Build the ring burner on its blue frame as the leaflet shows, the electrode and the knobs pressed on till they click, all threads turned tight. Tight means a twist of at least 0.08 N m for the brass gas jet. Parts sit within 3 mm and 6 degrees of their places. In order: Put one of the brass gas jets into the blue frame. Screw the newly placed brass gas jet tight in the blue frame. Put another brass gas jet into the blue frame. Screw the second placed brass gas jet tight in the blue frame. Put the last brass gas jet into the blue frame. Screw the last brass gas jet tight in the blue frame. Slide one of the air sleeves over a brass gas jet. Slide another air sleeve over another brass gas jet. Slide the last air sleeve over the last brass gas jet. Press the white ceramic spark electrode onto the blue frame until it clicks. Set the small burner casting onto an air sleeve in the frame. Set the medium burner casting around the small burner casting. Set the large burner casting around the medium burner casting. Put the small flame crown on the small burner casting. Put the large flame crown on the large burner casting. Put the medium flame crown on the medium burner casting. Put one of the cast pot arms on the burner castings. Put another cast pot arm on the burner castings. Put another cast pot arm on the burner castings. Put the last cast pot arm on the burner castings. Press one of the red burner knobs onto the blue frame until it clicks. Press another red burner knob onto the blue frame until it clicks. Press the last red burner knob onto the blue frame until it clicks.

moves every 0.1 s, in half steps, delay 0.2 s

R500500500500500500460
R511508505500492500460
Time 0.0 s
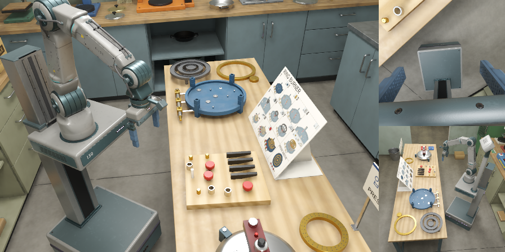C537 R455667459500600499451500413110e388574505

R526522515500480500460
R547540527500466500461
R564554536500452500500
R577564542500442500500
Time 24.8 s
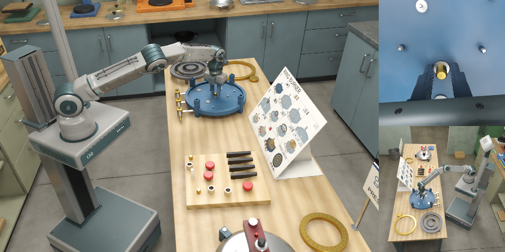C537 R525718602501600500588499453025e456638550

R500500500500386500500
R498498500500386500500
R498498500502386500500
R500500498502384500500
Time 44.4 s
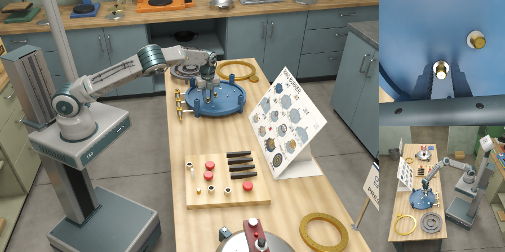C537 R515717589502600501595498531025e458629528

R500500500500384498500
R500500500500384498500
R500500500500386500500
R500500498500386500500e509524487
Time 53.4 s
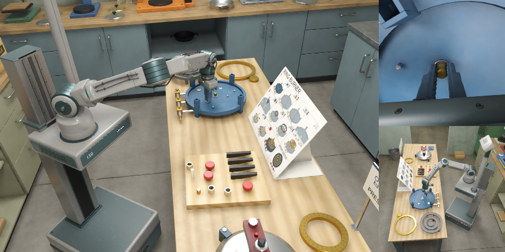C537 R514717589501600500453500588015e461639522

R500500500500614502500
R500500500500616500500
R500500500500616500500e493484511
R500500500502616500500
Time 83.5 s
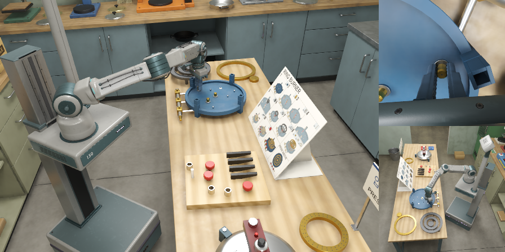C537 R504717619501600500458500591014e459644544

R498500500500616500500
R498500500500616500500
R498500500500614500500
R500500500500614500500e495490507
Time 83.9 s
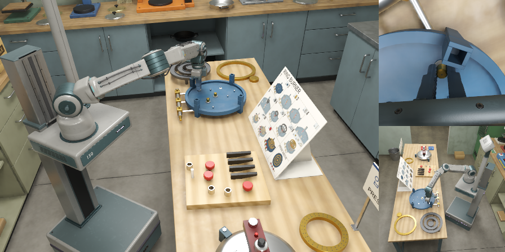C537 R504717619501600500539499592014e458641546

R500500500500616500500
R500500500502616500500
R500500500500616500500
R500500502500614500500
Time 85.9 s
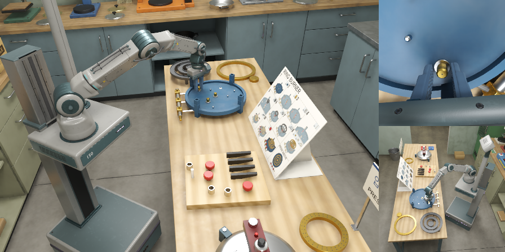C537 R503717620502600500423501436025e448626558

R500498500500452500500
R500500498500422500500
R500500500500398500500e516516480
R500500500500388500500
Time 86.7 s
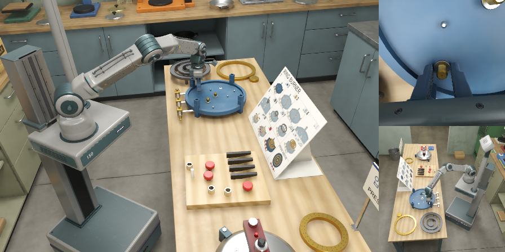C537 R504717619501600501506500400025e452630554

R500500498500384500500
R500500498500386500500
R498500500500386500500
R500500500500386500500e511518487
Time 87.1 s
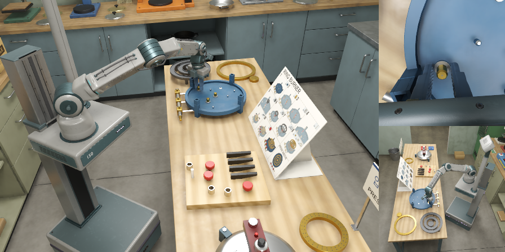C537 R504717619501600500578499437025e454633550

R500500498500384500500
R500500500500384500500
R500498500500384498500e511518491
R498500500498386498500
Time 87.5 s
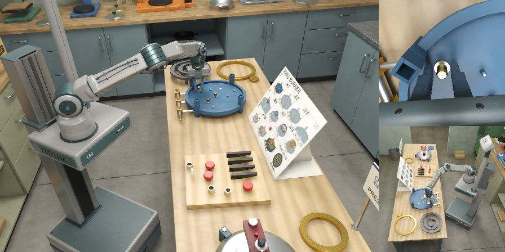C537 R503717619501600501599499514025e456637548

R500500498500386500500
R500500500500386500500
R500500500500386500500e507518491
R500500500500384500500
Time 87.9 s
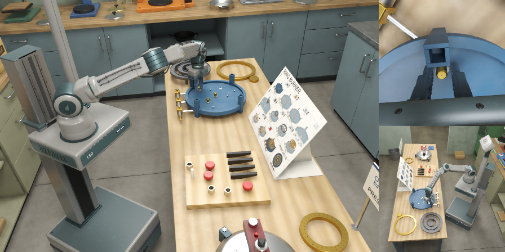C537 R503717619501600500556499583025e458640546

R500500500500384500500
R500500500500386498500e505514491
R500498500500390498500
R500500498498408500500
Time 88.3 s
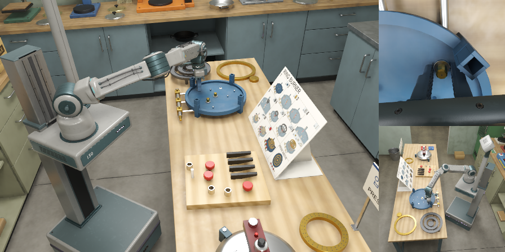C537 R503717619501600500477500597025e459643545

R500500500500432500500
R498500500500462500500
hold
hold
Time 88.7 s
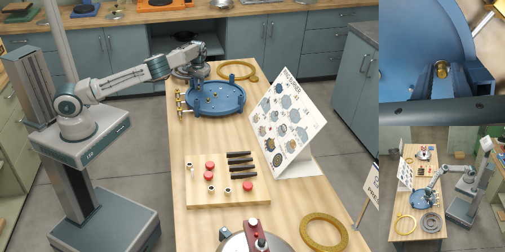C537 R503717619501600500422501563025e460645544

hold
R500500500500500500475
hold
hold
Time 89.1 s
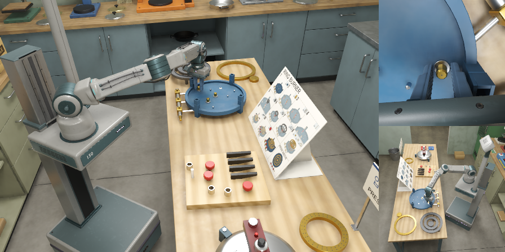C537 R503717619501600500418501558025e460645544

hold
R500500500500514500500
R500500500500536500500e500502500
R500500500500564500500
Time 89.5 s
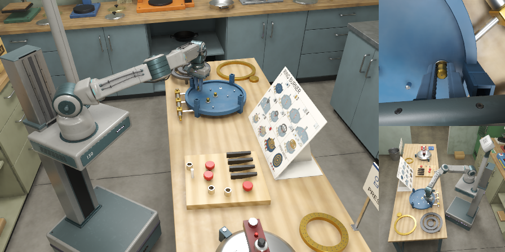C537 R503717619501600500419501558014e460645544

R500500500502590500500
R500500500502606500500e496486500
R500500500500614500500
R500500500500616500500
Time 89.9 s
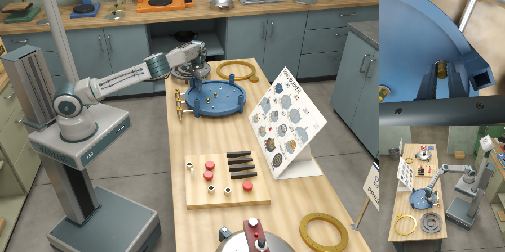C537 R503717619501600500458500591014e460644544

R500500500500616500500e494488505
R500500500500614500500
R500500500502614500500
R500500500502616500500
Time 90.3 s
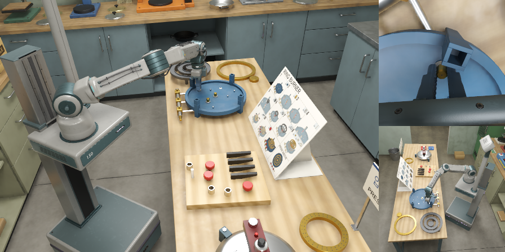C537 R503717619501600500539500592014e459641545

R500500500500616500500e493488509
R500500500500616500500
R500500500502614500500
R500500500502614500500
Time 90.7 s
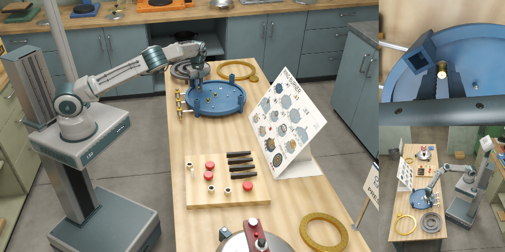C537 R503717619501600500594499534014e457638547

R500500500500614500500e491486511
R500500500500616500500
R500500500500616500500
R500500500500616500500
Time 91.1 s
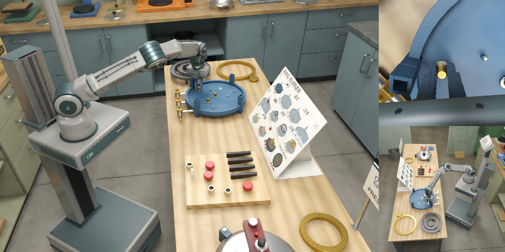C537 R503717619501600500589499454014e455634550

R500500500500614500500e489486511
R500500500502614500500
R500500500502614500500
R500500500500616500500
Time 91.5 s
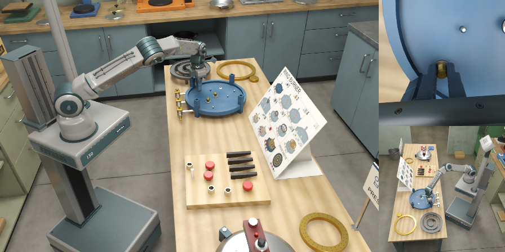C537 R503717619501600500526500403014e453631553

R500500500500616500500e487488515
R500500500500602500500
R500500500502580500500
R500500500500552500511
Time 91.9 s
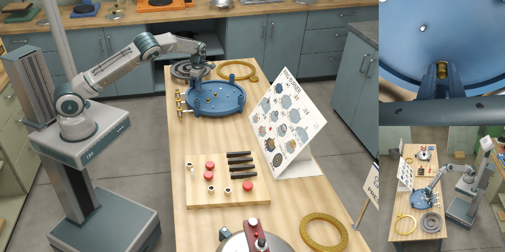C537 R503717619501600500447501415014e450628556

R500500500500524500500
hold
hold
R500498500500486500500
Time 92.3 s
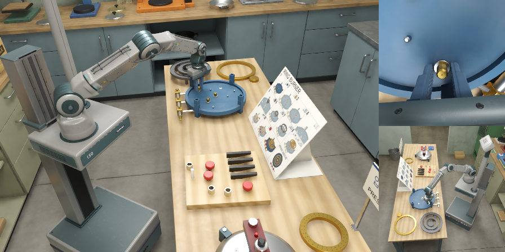C537 R503717620501600500423501436025e449627558

R500498500500464500500
R500500500500436500500
R500500498500410500500
R498500500500392500500e516516478
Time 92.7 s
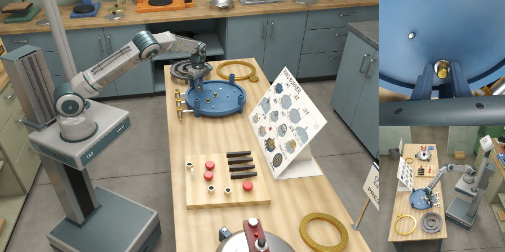C537 R503717620501600500435501424025e449627557

R500500500500386500500
R500500498500386500500
R500500500500386500500
R498500500500384500500
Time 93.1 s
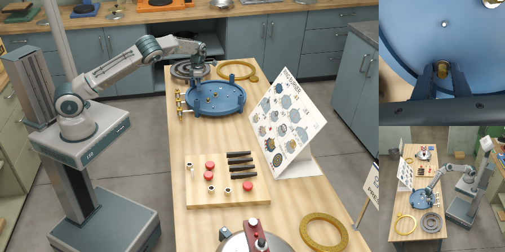C537 R504717619501600500506500400025e452630554

R500500500500384498500
R500500498500384498500e514518482
R500500498498386500500
R502500498498386500500
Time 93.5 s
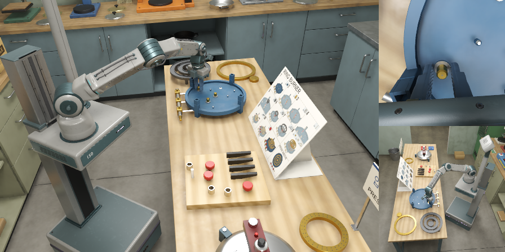C537 R504717619501600501571500429025e454632551

R500500502500386500500
R498500500500384500500
R500500498500384500500e509516487
R498500500500386500500
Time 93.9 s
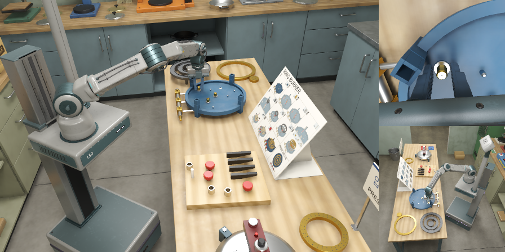C537 R503717619501600500599499514025e456636548

R500500500500386500500e509520489
R500498500500384498500
R500500498500384498500
R500498500500386500500e507518493
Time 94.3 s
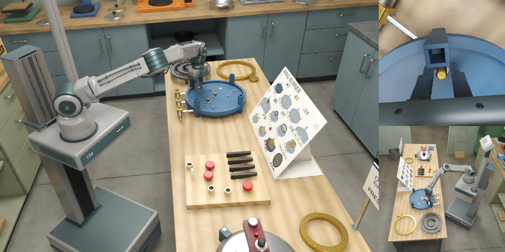C537 R503717619501600500556499583025e458640546

R500500500498386500500
R500502500498386500500
R500500500500384500500e505516493
R500498498500398500500
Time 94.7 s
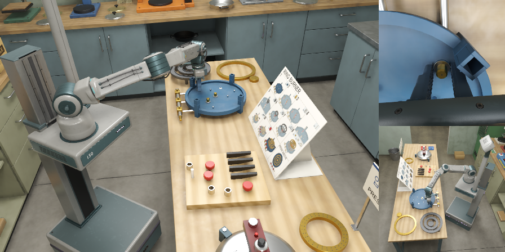C537 R504718619501600500477500597025e459643545

R500500498500420500500
R498498502500448500500
R498500502500476500500
R500500500
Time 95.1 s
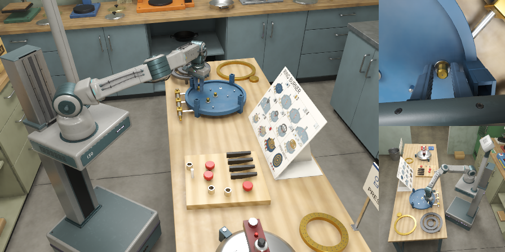C537 R503717619501600500422501562025e460645544

hold
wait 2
R500500500500500500475
hold
hold
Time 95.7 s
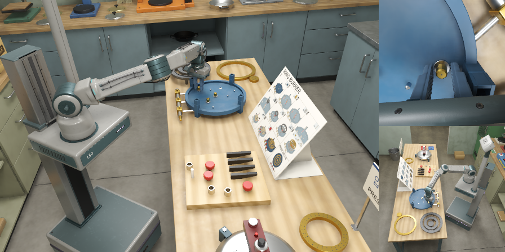C537 R503717619501600500419501558025e460646544

hold
R500500500500504500500
R500500500500522500500
R500500498500544500500e500500498
R500500500500572500500
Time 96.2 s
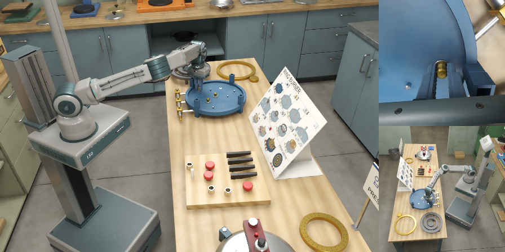C537 R504717619501600500419501559015e460646544

R498500500500594500500
R498500500500604500500
R498500500502606500500e496486500
R498500500500606500500
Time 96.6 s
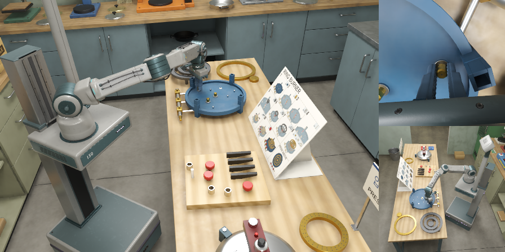C537 R504717619501600500447501585015e460644544

R498500500500606500500
R498500500502606500500e496488504
R500500500502606500500
R500500500500606500500
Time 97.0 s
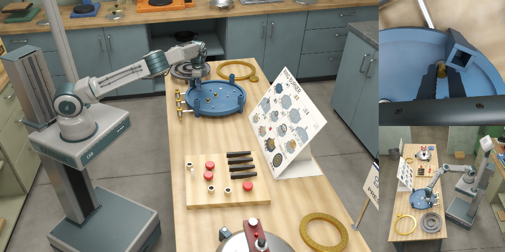C537 R504717619501600500529500596015e458641546

R500500500500606500500e493486507
R500500500502606500500
R500500500502606500500
R500500502500608500500e491486509
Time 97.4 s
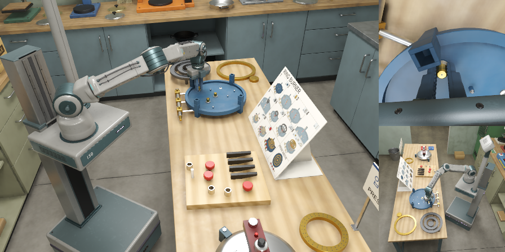C537 R504717619501600500587499549015e457638547

R500500502500608500500
R500500502502606500500
R500500502502606500500
R500500502500606500500e491488509
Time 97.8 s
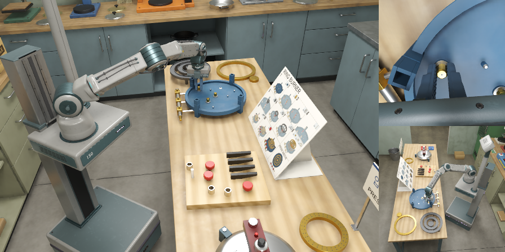C537 R503717619501600500597499474015e456635549

R500500502500606500500
R500500502502606500500
R500500500500606500500
R500500500500606500500
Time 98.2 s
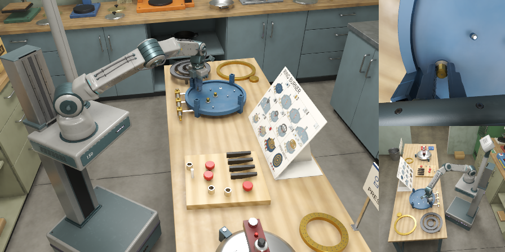C537 R503717619501600500552500414015e454632552

R500500500502604500500e491488511
R500498500502586498500
R500498500500564500500
R500498500500536500500
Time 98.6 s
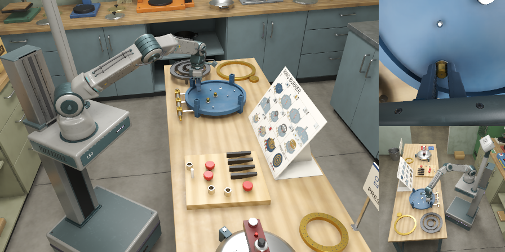C537 R503717619501600500488500401015e451629555

hold
hold
hold
hold
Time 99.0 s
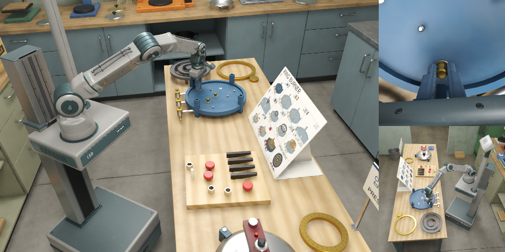C537 R503717619501600500452501412014e450628556

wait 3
R500498498500542500500
R500496498500576500500
R500498498500562500500
hold
hold
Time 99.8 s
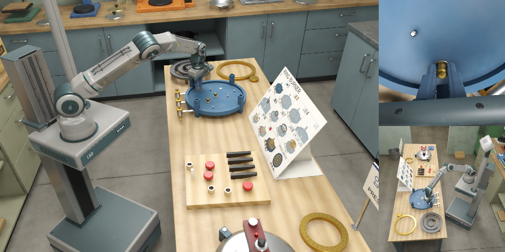C537 R503717619501600500431501428015e449627557

hold
hold
R500498498500502500510
hold
hold
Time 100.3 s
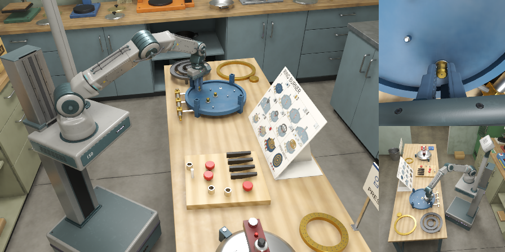C537 R503717620501600501424501436015e448627558

R500500500
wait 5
R498500500
hold
hold
